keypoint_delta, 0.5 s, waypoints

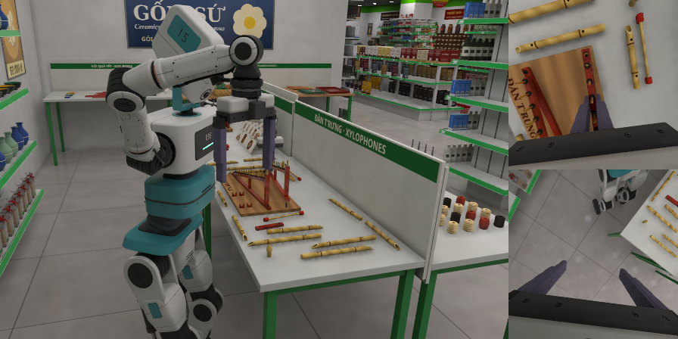R -14 292 878, 0 100 0, 73 0 69, 128. L 90 661 2014, 1 100 1, 98 -1 19, 13. Base. Camera 739, 1 31 95, 100 -2 0

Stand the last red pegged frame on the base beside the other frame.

R500500500 L499519503488501491513500496 B500500500
